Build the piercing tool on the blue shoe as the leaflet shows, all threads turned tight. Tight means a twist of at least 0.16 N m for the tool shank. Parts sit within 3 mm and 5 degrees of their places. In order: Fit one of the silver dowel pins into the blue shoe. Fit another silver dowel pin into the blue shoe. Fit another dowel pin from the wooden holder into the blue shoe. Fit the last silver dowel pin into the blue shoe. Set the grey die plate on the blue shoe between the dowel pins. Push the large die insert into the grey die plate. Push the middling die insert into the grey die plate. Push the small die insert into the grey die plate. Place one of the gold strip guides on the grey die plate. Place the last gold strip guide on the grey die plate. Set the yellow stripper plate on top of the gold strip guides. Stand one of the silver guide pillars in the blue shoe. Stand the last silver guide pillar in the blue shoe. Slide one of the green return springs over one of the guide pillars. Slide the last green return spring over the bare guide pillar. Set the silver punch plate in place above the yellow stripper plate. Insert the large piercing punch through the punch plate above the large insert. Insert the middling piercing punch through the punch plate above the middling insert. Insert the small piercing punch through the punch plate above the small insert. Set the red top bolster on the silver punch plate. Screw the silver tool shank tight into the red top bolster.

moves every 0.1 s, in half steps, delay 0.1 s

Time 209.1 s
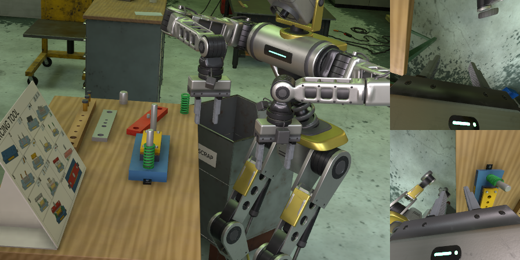C523 R520662652500600499403500477041e494608720 L565676616500600500597500522068e637614607

hold
hold
hold
R499502512501504498500
R496504529503508500500
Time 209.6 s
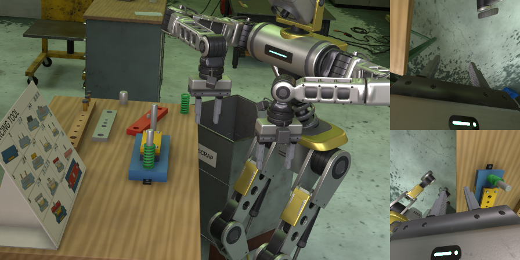C523 R521662652500600499403500478041e494608720 L565676616500600500597500522068e637614607

R492506556507514497500
R492510577508518496508
R489512595511524495500
R489514605512526496500
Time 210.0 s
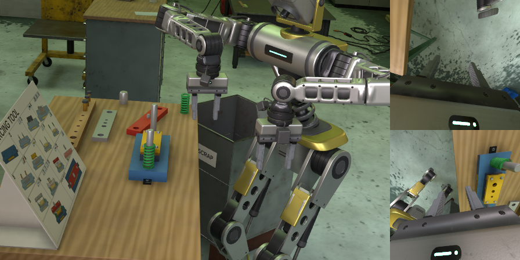C523 R519664665503600503401503489049e489608727 L565676616500600500597500522068e637614607

R487514608513528495500
R488514610512528494500
R488514610512528494500
R488514610513528495500
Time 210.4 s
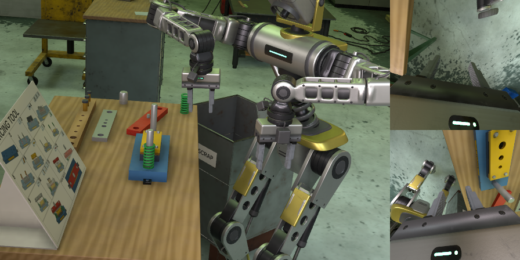C523 R517667688508599510401507509049e481609745 L565676616500600500597500522068e637614607

R488514607513526495500e487504591
R488514607513526495500
R490512608513528495500
R488514610513528495500
